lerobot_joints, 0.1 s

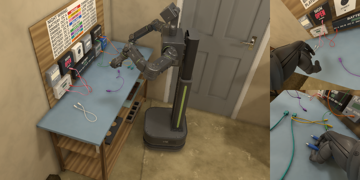R joints 52 72 -89 70 144 -51 -69, 423 -415 759, -25 28 -93, 77 64 -2, 8, tips 14 25 91, 15 54 92, 5 36 62, -8 34 56, -18 33 50. L joints 111 68 -100 130 66 -81 87, 471 239 1062, 5 -13 -99, -94 -35 0, 12, tips 14 -22 91, 14 -57 91, 5 -36 62, -8 -34 56, -18 -33 50. Torso joints 710. Base. Camera 240 1770 2120, 4 -77 -64, -100 -7 3
{"right_j1.pos": 52.0, "right_j2.pos": 72.1, "right_j3.pos": -88.8, "right_j4.pos": 69.8, "right_j5.pos": 144.4, "right_j6.pos": -50.6, "right_j7.pos": -69.4, "right_grip.pos": 10, "right_thumb_x.pos": 14.3, "right_thumb_y.pos": 24.6, "right_thumb_z.pos": 90.6, "right_index_x.pos": 14.5, "right_index_y.pos": 54.2, "right_index_z.pos": 91.7, "right_middle_x.pos": 4.9, "right_middle_y.pos": 36.3, "right_middle_z.pos": 61.9, "right_ring_x.pos": -8.3, "right_ring_y.pos": 33.7, "right_ring_z.pos": 55.8, "right_little_x.pos": -18.2, "right_little_y.pos": 32.7, "right_little_z.pos": 50.5, "left_j1.pos": 111.4, "left_j2.pos": 68.0, "left_j3.pos": -99.9, "left_j4.pos": 130.4, "left_j5.pos": 66.4, "left_j6.pos": -80.9, "left_j7.pos": 86.9, "left_grip.pos": 14, "left_thumb_x.pos": 14.5, "left_thumb_y.pos": -22.3, "left_thumb_z.pos": 90.8, "left_index_x.pos": 14.4, "left_index_y.pos": -56.8, "left_index_z.pos": 91.4, "left_middle_x.pos": 5.4, "left_middle_y.pos": -36.3, "left_middle_z.pos": 62.4, "left_ring_x.pos": -8.1, "left_ring_y.pos": -33.8, "left_ring_z.pos": 55.8, "left_little_x.pos": -18.1, "left_little_y.pos": -32.6, "left_little_z.pos": 50.3, "t1.pos": 710.3, "forward.pos": 0.0, "left.pos": 0.0, "turn_left.pos": 0.0}

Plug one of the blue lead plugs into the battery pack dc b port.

{"right_j1.pos": 52.1, "right_j2.pos": 71.6, "right_j3.pos": -88.7, "right_j4.pos": 69.5, "right_j5.pos": 144.2, "right_j6.pos": -50.5, "right_j7.pos": -69.2, "right_grip.pos": 3, "right_thumb_x.pos": 14.2, "right_thumb_y.pos": 28.4, "right_thumb_z.pos": 90.6, "right_index_x.pos": 14.5, "right_index_y.pos": 49.4, "right_index_z.pos": 91.7, "right_middle_x.pos": 4.9, "right_middle_y.pos": 36.3, "right_middle_z.pos": 62.0, "right_ring_x.pos": -8.3, "right_ring_y.pos": 33.7, "right_ring_z.pos": 55.8, "right_little_x.pos": -18.1, "right_little_y.pos": 32.7, "right_little_z.pos": 50.5, "left_j1.pos": 111.4, "left_j2.pos": 68.0, "left_j3.pos": -99.9, "left_j4.pos": 130.3, "left_j5.pos": 66.4, "left_j6.pos": -80.9, "left_j7.pos": 86.9, "left_grip.pos": 14, "left_thumb_x.pos": 14.5, "left_thumb_y.pos": -22.3, "left_thumb_z.pos": 90.8, "left_index_x.pos": 14.3, "left_index_y.pos": -56.9, "left_index_z.pos": 91.4, "left_middle_x.pos": 4.6, "left_middle_y.pos": -36.2, "left_middle_z.pos": 62.1, "left_ring_x.pos": -8.2, "left_ring_y.pos": -34.5, "left_ring_z.pos": 55.6, "left_little_x.pos": -18.0, "left_little_y.pos": -32.7, "left_little_z.pos": 50.3, "t1.pos": 710.3, "forward.pos": 0.1, "left.pos": 0.0, "turn_left.pos": 0.0}
